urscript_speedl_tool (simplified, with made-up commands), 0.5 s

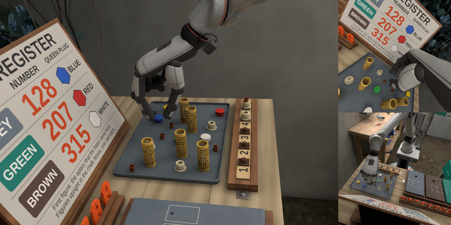R -63 417 733, -8 100 1, -99 -8 12, 17, tips 22 47 176, 33 86 178, 9 86 178, -14 57 94, -30 55 85. Camera 498, -5 50 87, 100 9 0

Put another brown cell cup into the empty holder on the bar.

speedl(in_tool([0.001, -0.009, 0.100, 0.00, 0.00, 0.00]), a=5)
rq_move(223)
set_thumb([0.000, 0.000, 0.000])
set_index([0.000, 0.000, 0.000])
set_middle([0.000, 0.000, 0.000])
set_ring([0.000, 0.000, 0.000])
set_little([0.000, 0.000, 0.000])
